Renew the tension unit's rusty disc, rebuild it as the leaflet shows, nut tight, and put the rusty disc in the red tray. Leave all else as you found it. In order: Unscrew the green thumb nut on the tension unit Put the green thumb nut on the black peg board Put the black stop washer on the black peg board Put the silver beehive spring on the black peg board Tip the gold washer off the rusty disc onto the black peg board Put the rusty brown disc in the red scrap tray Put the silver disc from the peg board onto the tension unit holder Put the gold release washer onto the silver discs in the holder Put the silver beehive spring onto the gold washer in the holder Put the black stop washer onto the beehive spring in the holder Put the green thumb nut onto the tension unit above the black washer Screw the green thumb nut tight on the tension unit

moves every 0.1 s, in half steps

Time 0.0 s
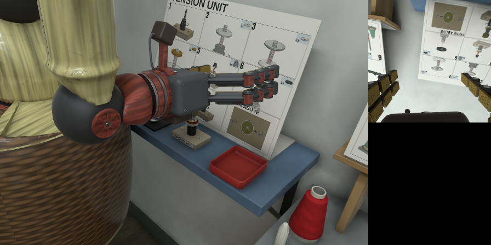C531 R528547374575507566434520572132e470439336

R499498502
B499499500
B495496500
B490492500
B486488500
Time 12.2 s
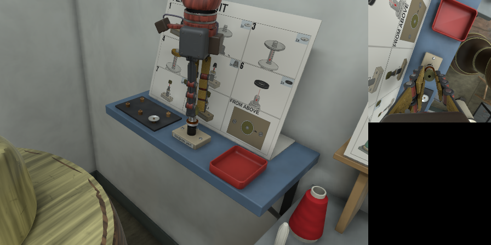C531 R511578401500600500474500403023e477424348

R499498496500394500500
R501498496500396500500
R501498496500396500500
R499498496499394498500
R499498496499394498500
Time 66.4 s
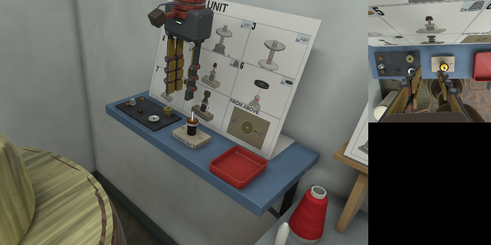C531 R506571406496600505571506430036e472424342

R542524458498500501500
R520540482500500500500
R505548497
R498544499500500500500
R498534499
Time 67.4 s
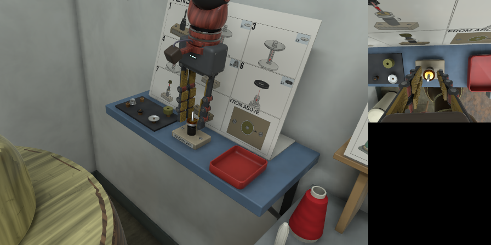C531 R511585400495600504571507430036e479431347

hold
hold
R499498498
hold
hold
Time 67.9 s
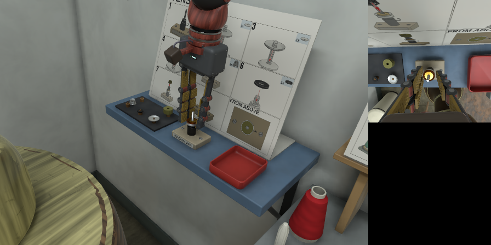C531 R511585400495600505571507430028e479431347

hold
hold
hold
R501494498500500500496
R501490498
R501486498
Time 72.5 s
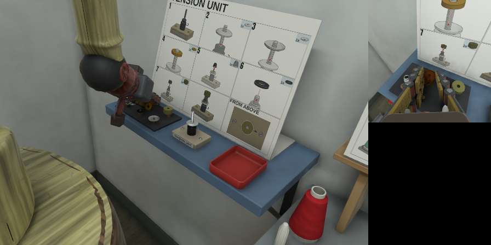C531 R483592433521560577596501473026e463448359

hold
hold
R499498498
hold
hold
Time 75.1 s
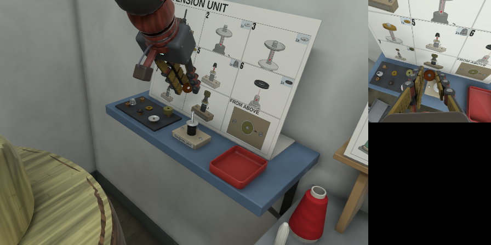C531 R508568404530580551588499452026e461422326

R569500409473522514500
R567500412473522515500
R558500424476518513500
R546500440482514511500
R539498446486512510500
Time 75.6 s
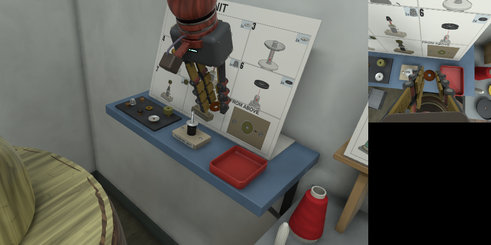C531 R521569386526592529579497439026e466417323

R538498448488512509500
R547516442485514514500e545504515
R557538435480516520500e570518531
R553562451479512522500
R538578471477506521500
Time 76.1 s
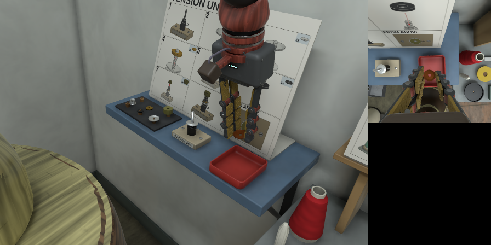C531 R533578373512598512572500431026e479421327

R520568489479502520500
R507548496481500522500
R499522498488500516500
hold
hold
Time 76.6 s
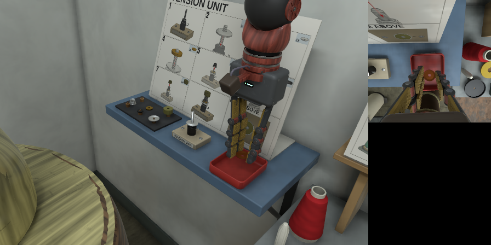C531 R535587373499600500572501431026e492429337

hold
hold
hold
R501498502
R499498502
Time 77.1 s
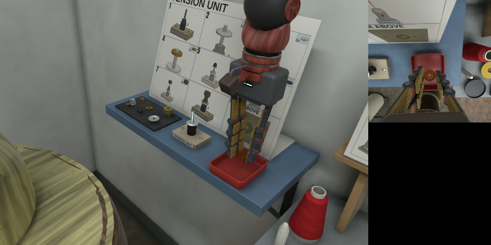C531 R535588373499600500572501431026e492429337

hold
hold
hold
R496504499
R493514498
R491522498
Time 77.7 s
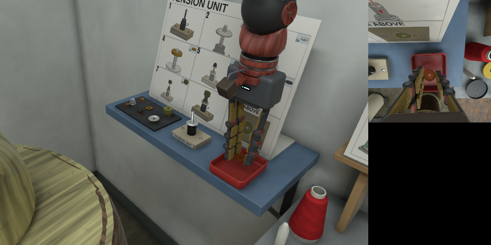C531 R534590373499600500572501431026e493430338

R494526500
R496524499
R498518499
R498508499
hold
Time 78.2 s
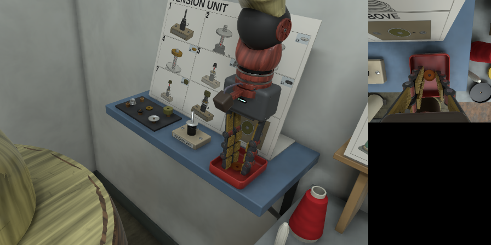C531 R534595373499600500572501431026e495434341

hold
hold
hold
R499496498
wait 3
R498496499500500500514
R498496499500500500507
hold
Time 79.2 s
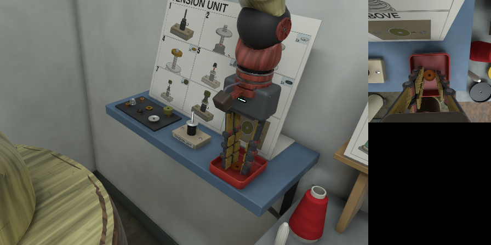C531 R534595373499600500572501431026e495434341

hold
hold
hold
hold
hold
R499482498
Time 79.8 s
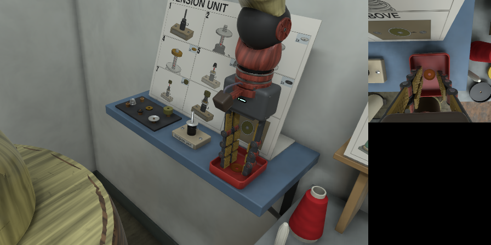C531 R534595373499600500572501431033e495434341

R499468498
R498454499
R496446499
R491432505
R483422513500502500504
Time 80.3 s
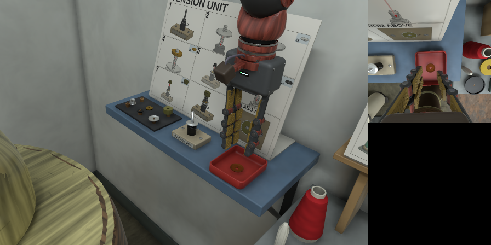C531 R533581374500600500572501431033e488426335

R462428535
R438442556
R421468569
R416486574
R415498577
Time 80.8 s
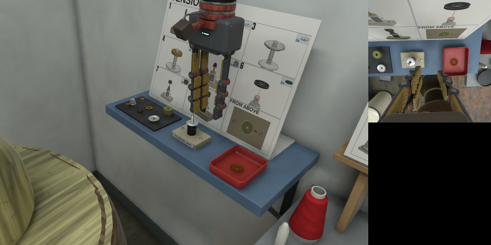C531 R515571389501600500571499430037e475421336

R417498576
R414498575
R414500573
R418514572
R425530568501502504500
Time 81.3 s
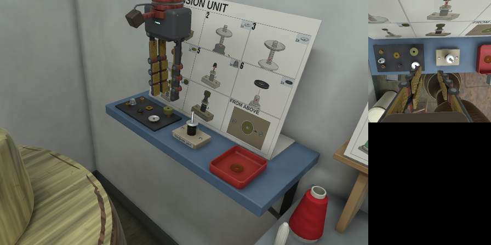C531 R493573409501600499571499430037e467423346

R443556548
R465574530
R483566513
R494546502
R499520496
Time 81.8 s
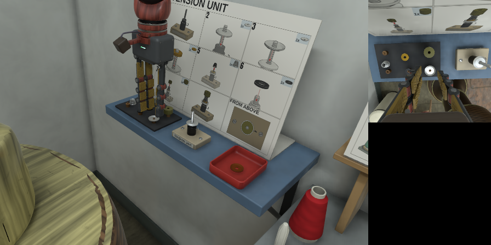C531 R487588415500600499571500429037e467432359

hold
R499498496
hold
hold
hold
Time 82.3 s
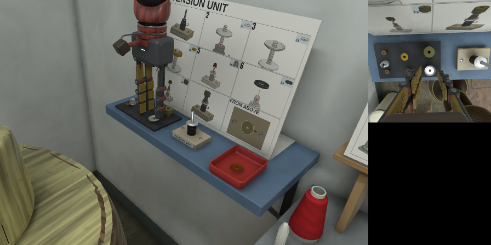C531 R487588415499600500571500429037e467432360

hold
R503498497
hold
hold
hold
R502504499
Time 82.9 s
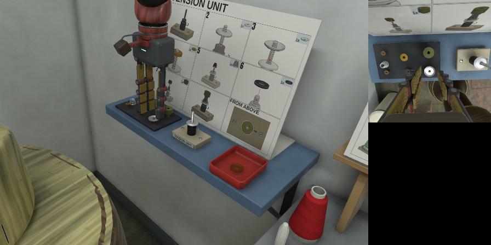C531 R487589415499600500571500429037e467432360

R504512499
R504518499
R502516499
R499508498
R499500496
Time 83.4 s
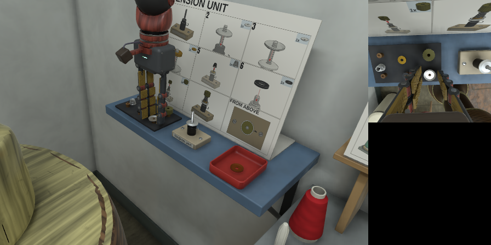C531 R487593416499600500571500429037e469435363

hold
R501498496502500499485
R501498498
hold
hold
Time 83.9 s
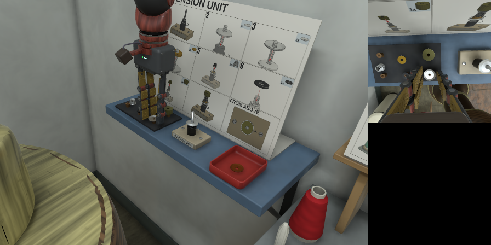C531 R487593416500600500571500429029e469435362

hold
hold
hold
R501496498500500500495
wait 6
R499484496
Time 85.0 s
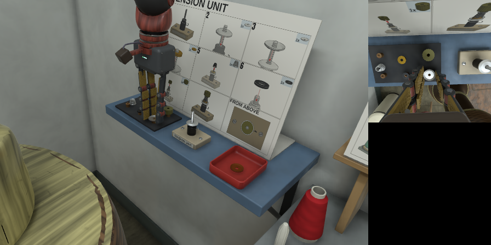C531 R487593416500600500571500429026e469435362

R499468496
R501452498
R505442495
R523430484
R542424470
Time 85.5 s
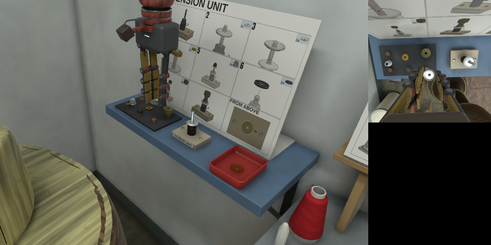C531 R490578414500600501571501429026e467428354

R567440455
R583462445
R584486444
R574500451
R545518467
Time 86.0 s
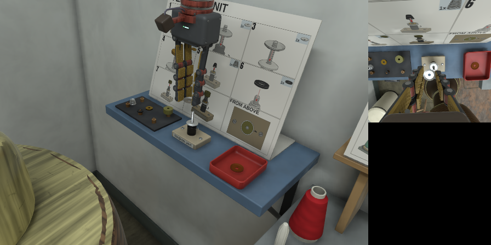C531 R510573402499600501571502429026e473423344

R519526485
R503518495
R499504498
hold
hold
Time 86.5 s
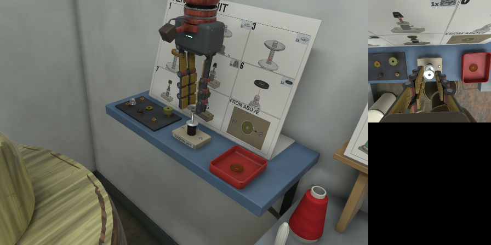C531 R511576401500600500571500429026e475425345

hold
hold
R501500498
R501502496
R501502496
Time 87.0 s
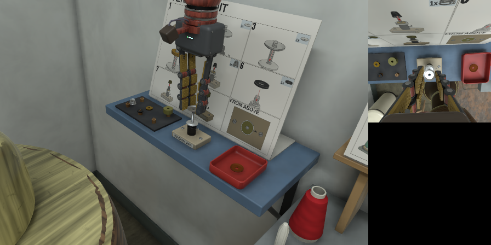C531 R511577401500600500571500429026e475425345

R499502496
R499502498
R499504498
R501504498
R501502496
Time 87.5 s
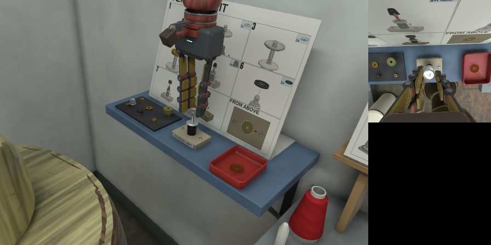C531 R511578400499600500571500429026e476426346

R499502498
R499506498
R501508498
R501508498
R501508498
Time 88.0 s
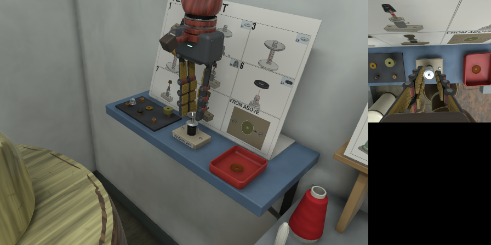C531 R511581401499600500571501429026e477427347

R499508498
R499508498
R499508498
R501508498
R501506498
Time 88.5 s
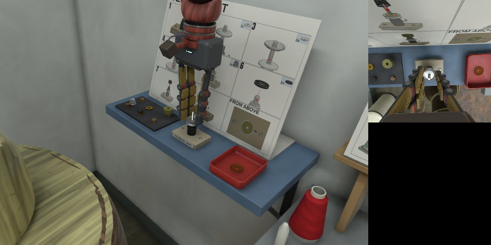C531 R511584401499600500571500429026e478429349

R501504496
hold
R499498496
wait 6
R499496496500500500514
R499496496500500500509
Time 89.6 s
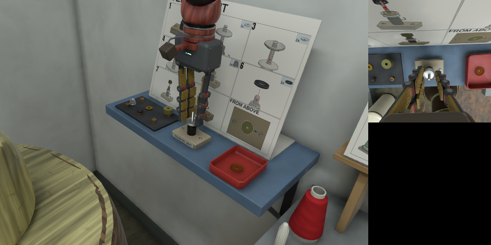C531 R511584400500600500571501429026e478429349

hold
hold
hold
hold
hold
hold
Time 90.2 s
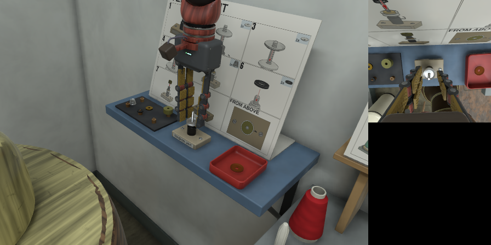C531 R511584400500600500571500429035e478429349

R501484498
R501470498
R499456498
R498452499
R491448506
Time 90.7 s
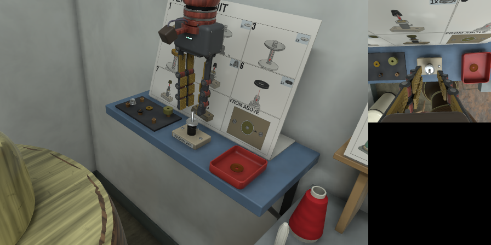C531 R510575401500600501571501429035e475425345

R480454520498500501492
R461472548
R440496570
R429510581
R427512584502500501500
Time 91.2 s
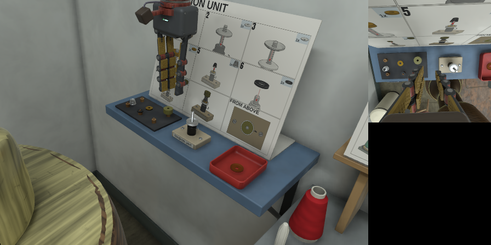C531 R497573417500600499571499429027e469425351

R429514581
R433522576
R448546560
R465566538
R484562517
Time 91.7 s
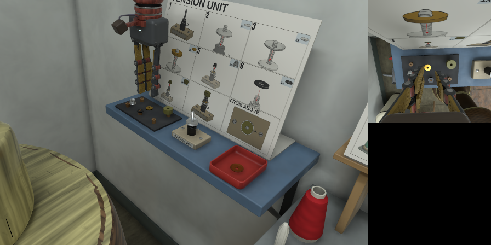C531 R483583432500600499571499429027e464434366

R495540503
R501518498
hold
hold
hold
hold
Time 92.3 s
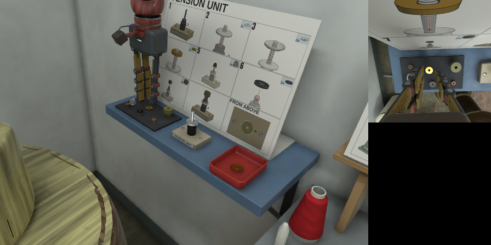C531 R483589433500600500571500429027e465438369

hold
hold
R501496498
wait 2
R499504498
R500512500
R502520499
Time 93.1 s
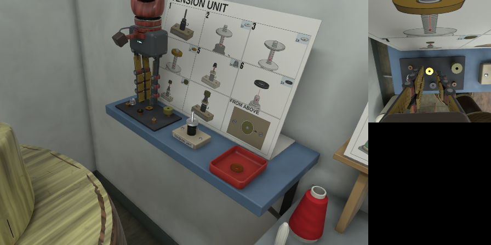C531 R483590433500600500571500429027e465439370

R502522499
R501520496
R499514498
R499506498
hold
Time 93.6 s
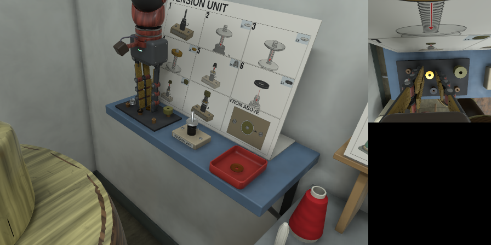C531 R483595434500600500571500429027e466442372

hold
R501500496500500500489
hold
hold
hold
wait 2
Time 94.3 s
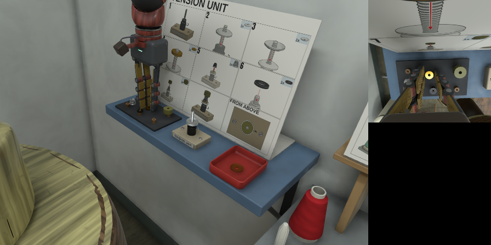C531 R483595434500600500571500429024e466442372

hold
R499498498
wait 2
R499486498
R499470498
R501456498
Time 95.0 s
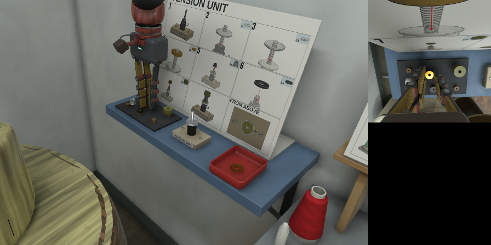C531 R483594434500600500571500429018e466440371

R501448496
R506438490
R512430484
R531434463
R550446439
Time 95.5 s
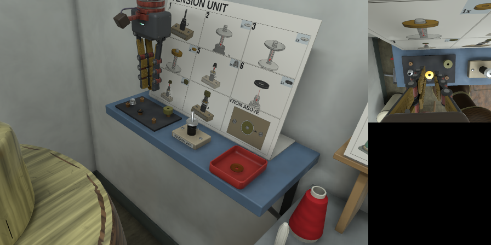C531 R486577430500600500571500429018e465431361

R562464423
R567478418
R569486417
R569488419
R562498423
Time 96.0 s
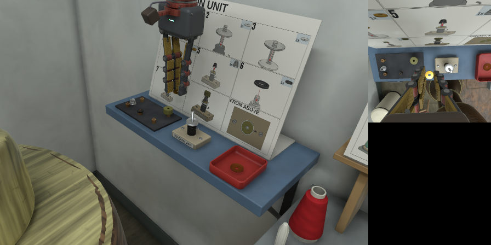C531 R503571410499600501571501429018e471424347

R553510434
R534520458
R514526484
R503518495
hold
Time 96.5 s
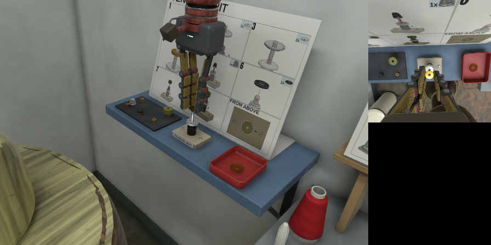C531 R511576401499600500571501429018e475425345

R499496498
hold
hold
hold
R501498498
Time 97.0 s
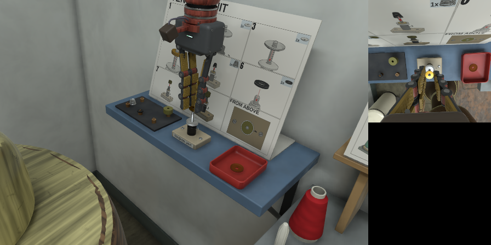C531 R511576401500600500571500429018e475425345

R501500498
R501502496
R501504496
R499504496
R499502498
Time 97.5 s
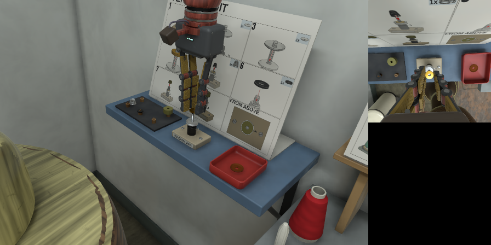C531 R511577401500600500571500429018e476426346

R499502498
R501504498
R501504498
R499504498
R499506498
